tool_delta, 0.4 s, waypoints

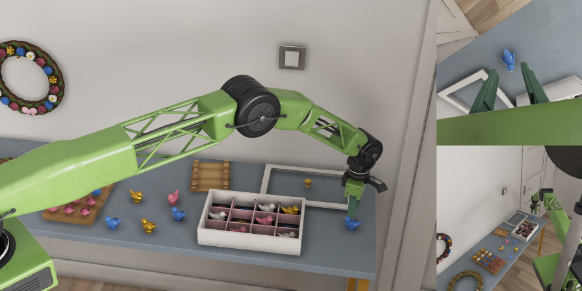R 402 1264 1494, 0 100 0, -42 0 -91, 44. Base. Camera 1339, -1 56 83, 100 2 0

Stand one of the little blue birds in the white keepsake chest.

R499500560 B500500500
